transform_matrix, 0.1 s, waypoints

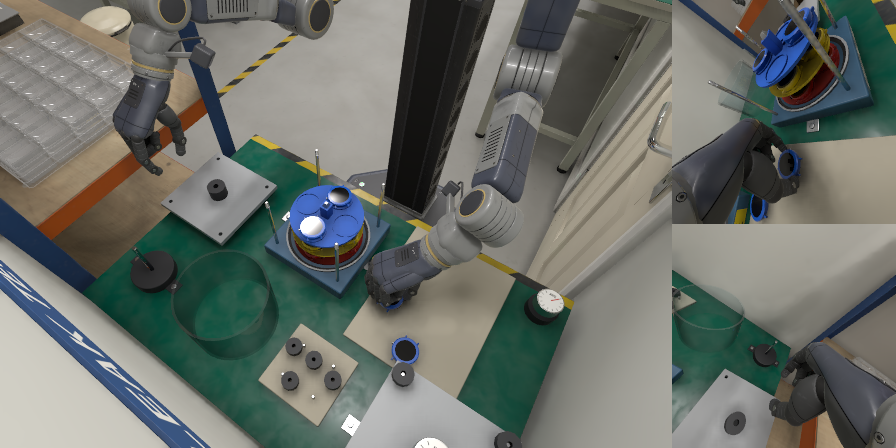R 560 -204 173, 0 9 -100, 100 -1 0, 22, tips 15 21 124, 15 72 126, 6 43 74, -10 41 66, -22 39 59. L 500 215 25, 18 11 -98, -53 85 0, 24, tips 15 -19 124, 16 -74 125, 6 -44 72, -10 -40 64, -21 -39 57. Base. Camera 783 305 691, -44 -32 -84, -56 83 -2
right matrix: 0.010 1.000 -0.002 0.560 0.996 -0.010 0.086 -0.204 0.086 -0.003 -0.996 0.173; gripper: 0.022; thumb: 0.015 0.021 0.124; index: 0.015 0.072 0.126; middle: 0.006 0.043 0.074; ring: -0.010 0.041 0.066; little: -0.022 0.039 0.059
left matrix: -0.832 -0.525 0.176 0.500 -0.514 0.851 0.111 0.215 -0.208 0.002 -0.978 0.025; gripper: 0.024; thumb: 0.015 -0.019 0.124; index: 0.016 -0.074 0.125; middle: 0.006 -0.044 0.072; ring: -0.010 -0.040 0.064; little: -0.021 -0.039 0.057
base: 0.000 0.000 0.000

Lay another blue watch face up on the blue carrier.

right matrix: 0.010 1.000 -0.002 0.560 0.996 -0.010 0.086 -0.205 0.086 -0.003 -0.996 0.173; thumb: 0.015 0.020 0.124; middle: 0.006 0.043 0.073; ring: -0.010 0.040 0.066; little: -0.021 0.039 0.059
left matrix: -0.833 -0.524 0.179 0.500 -0.512 0.852 0.110 0.213 -0.210 0.001 -0.978 0.047; gripper: 0.009; thumb: 0.016 -0.034 0.121; index: 0.016 -0.059 0.122; middle: 0.006 -0.044 0.069; ring: -0.010 -0.040 0.061
